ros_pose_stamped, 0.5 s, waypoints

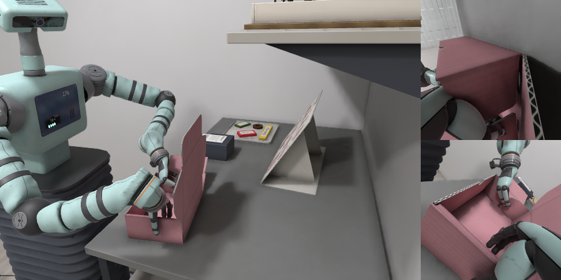R 511 -175 47, 0 -1 -100, -1 100 -1, 48, tips 12 9 104, 18 70 105, 4 69 105. L 492 37 37, 80 12 -59, -8 99 9, 0, tips 13 -26 103, 17 -36 103, 4 -35 104. Base. Camera 842 -782 578, -26 88 -39, 96 27 -3
right_pose: {position: {x: 0.5114, y: -0.1748, z: 0.0470}, orientation: {x: 0.007, y: -1.000, z: 0.004, w: 0.001}}
right_gripper: {position: 0.0481}
right_thumb: {thumb_x: 0.0124, thumb_y: 0.0087, thumb_z: 0.1043}
right_index: {index_x: 0.0180, index_y: 0.0698, index_z: 0.1053}
right_middle: {middle_x: 0.0038, middle_y: 0.0690, middle_z: 0.1054}
left_pose: {position: {x: 0.4922, y: 0.0370, z: 0.0367}, orientation: {x: -0.017, y: 0.892, z: 0.058, w: 0.448}}
left_gripper: {position: 0.0000}
left_thumb: {thumb_x: 0.0132, thumb_y: -0.0262, thumb_z: 0.1031}
left_index: {index_x: 0.0170, index_y: -0.0357, index_z: 0.1031}
left_middle: {middle_x: 0.0038, middle_y: -0.0350, middle_z: 0.1039}
base: {forward: 0.0000, left: 0.0000, turn_left: 0.000}

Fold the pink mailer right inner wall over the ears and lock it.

right_pose: {position: {x: 0.5194, y: -0.1823, z: 0.0364}, orientation: {x: 0.036, y: -0.991, z: -0.002, w: -0.130}}
right_gripper: {position: 0.0315}
right_thumb: {thumb_x: 0.0135, thumb_y: 0.0191, thumb_z: 0.1034}
right_index: {index_x: 0.0172, index_y: 0.0624, index_z: 0.1045}
right_middle: {middle_x: 0.0038, middle_y: 0.0633, middle_z: 0.1045}
left_pose: {position: {x: 0.4922, y: 0.0367, z: 0.0359}, orientation: {x: -0.016, y: 0.891, z: 0.057, w: 0.450}}
left_thumb: {thumb_x: 0.0147, thumb_y: -0.0582, thumb_z: 0.0870}
left_index: {index_x: 0.0149, index_y: -0.0178, index_z: 0.0916}
left_middle: {middle_x: 0.0057, middle_y: -0.0206, middle_z: 0.0925}
base: {forward: -0.0001, left: 0.0001, turn_left: 0.000}
